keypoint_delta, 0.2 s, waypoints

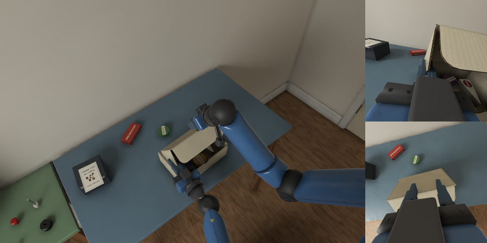R -3 749 574, -33 81 49, 82 0 57, 50. L -111 880 482, -58 4 81, 81 1 58, 6. Base. Camera 1000, -6 79 61, 100 8 0

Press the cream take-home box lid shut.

R501500500499500499499500499 L500500500496498496505498503 B500500500
